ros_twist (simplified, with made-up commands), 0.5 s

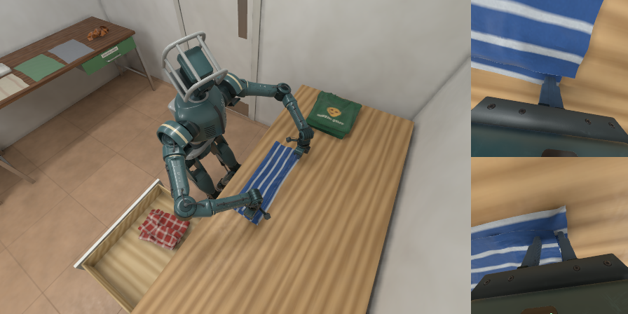R 470 -209 818, -1 0 -100, 0 -100 0, 33. L 519 254 814, 1 0 -100, 0 100 0, 0. Base. Camera 646 -567 1902, -34 46 -82, 83 55 -4

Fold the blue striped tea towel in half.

right_twist: {linear: {x: 0.000, y: 0.000, z: -0.008}, angular: {x: 0.00, y: 0.00, z: 0.00}}
right_gripper: {position: 0.033}
left_twist: {linear: {x: 0.000, y: 0.000, z: 0.000}, angular: {x: 0.00, y: 0.00, z: 0.00}}
left_gripper: {position: 0.000}
cmd_vel: {linear: {x: 0.000, y: 0.000}, angular: {z: 0.000}}
